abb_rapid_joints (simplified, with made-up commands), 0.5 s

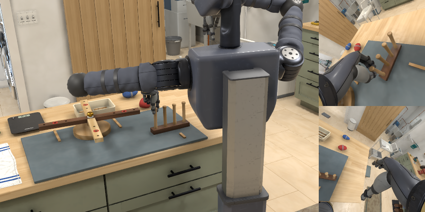R joints 120 27 -80 108 -94 98 -100, 466 -45 1353, 0 0 -100, 100 0 0, 96, tips 15 -12 123, 21 106 124, 4 106 125, -13 107 122, -28 104 102. L joints 69 72 -87 132 46 -55 51, 442 225 1027, 0 0 -100, -94 35 0, 6, tips 15 -37 124, 24 -61 125, 6 -56 125, -10 -40 63, -21 -39 57. Torso joints 816. Base. Camera -1292 456 1771, 91 -13 -38, -16 -99 -5
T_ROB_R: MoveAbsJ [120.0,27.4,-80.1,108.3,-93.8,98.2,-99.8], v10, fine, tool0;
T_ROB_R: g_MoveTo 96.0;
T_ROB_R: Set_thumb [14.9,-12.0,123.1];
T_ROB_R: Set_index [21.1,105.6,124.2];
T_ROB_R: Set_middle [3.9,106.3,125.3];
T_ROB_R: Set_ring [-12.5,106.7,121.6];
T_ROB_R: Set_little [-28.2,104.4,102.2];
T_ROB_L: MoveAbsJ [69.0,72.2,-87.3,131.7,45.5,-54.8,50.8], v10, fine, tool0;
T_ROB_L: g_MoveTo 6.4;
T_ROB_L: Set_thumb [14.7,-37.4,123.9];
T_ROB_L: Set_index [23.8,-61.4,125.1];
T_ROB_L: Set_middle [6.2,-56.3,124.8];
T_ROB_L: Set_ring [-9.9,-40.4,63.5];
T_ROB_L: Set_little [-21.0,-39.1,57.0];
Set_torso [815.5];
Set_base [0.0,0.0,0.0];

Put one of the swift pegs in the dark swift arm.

T_ROB_R: MoveAbsJ [120.2,27.4,-80.1,108.2,-93.7,98.3,-99.9], v10, fine, tool0;
T_ROB_L: MoveAbsJ [75.0,73.2,-89.6,132.9,49.7,-56.0,50.0], v50, fine, tool0;
T_ROB_L: g_MoveTo 0.0;
T_ROB_L: Set_thumb [15.7,-45.4,121.9];
T_ROB_L: Set_index [22.8,-55.4,124.1];
T_ROB_L: Set_middle [6.2,-55.0,124.2];
T_ROB_L: Set_ring [-9.8,-40.3,58.2];
T_ROB_L: Set_little [-20.9,-40.1,54.1];
Set_torso [814.3];
